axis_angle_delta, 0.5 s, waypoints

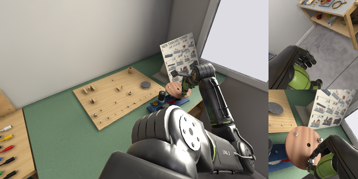R -21 -672 123, 0 0 -100, 18 -98 0, 4, tips 15 33 124, 16 59 126, 7 45 62, -10 43 56, -22 42 51. L 221 534 284, 1 0 -100, -71 -71 -1, 41, tips 15 -19 124, 21 -75 125, 4 -75 125, -13 -75 121, -28 -76 109. Base. Head -70 40. Camera 47 -79 592, 26 -72 -64, -94 -34 0

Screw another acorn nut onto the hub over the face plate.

right position: -1.9 -4.4 0.0; rotation: -0.59 0.70 -0.41 0.1; gripper: 0.0; thumb: 0.2 1.7 -0.5; index: 0.3 -1.6 -0.6; middle: 0.0 0.0 0.0; ring: 0.0 0.0 0.0; little: 0.0 0.0 0.0
left position: 0.0 0.0 0.0; gripper: 4.0; thumb: 0.0 0.0 0.0; index: 0.0 0.0 0.0; ring: 0.0 0.0 0.0; little: 0.0 0.0 0.0
base: 0.0 0.0 0.0
